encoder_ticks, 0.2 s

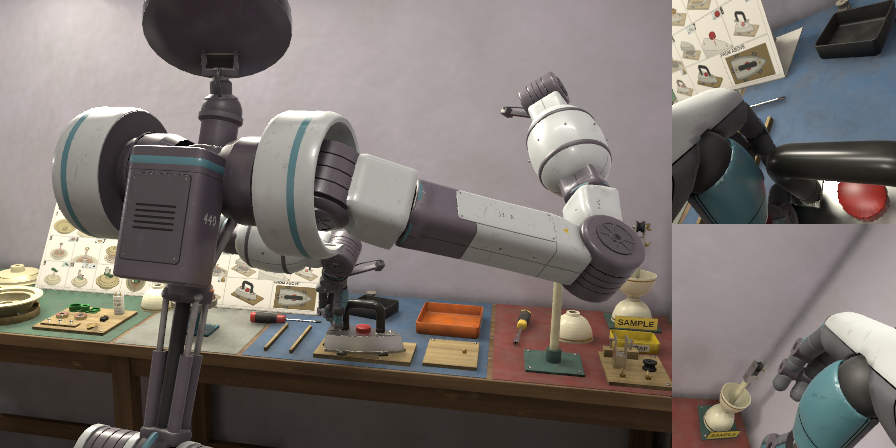R joints 68 62 -18 105 34 -84 40, 764 -562 484, 33 -17 -93, 83 -41 37, 46, tips 22 25 153, 34 91 155, 9 91 154. L joints 86 24 -94 109 36 -107 125, 620 -8 62, 0 0 -100, -76 -65 0, 0, tips 23 -45 133, 27 -69 136, 8 -54 92. Torso joints 507. Base. Camera -988 -625 677, 92 35 -20, 35 -93 0
2826,2749,1844,3239,2440,1088,2500,46,22,25,153,34,91,155,9,91,154,3029,2316,982,3289,2457,825,3468,0,23,-45,133,27,-69,136,8,-54,92,507,0,0,2048

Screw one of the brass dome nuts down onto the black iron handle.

2826,2749,1843,3237,2439,1089,2500,46,22,25,153,34,91,154,9,91,154,3065,2379,933,3341,2403,1005,3258,0,29,-75,114,33,-42,115,8,-53,89,507,0,0,2048
